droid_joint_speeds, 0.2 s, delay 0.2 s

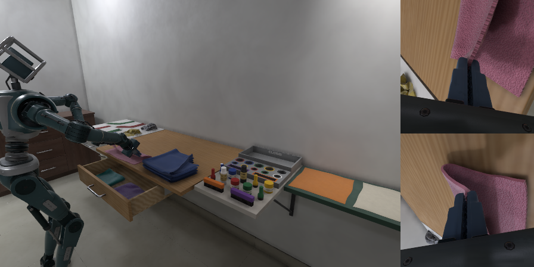R joints 49 74 -76 103 -128 26 131, 513 -349 882, 66 22 -72, -74 -1 -67, 3. L joints 90 13 -132 106 15 -66 -140, 499 24 877, 78 -15 -61, -61 1 -79, 2. Torso joints 442. Base. Camera -163 -1512 1403, 71 64 -29, 67 -74 -1

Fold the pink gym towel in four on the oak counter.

[0.00, 0.00, 0.00, 0.00, 0.00, 0.00, 0.00, 0.96, 0.00, 0.00, 0.00, 0.01, 0.00, -0.01, 0.00, 0.98, 0.000, 0.000, 0.000, 0.00]
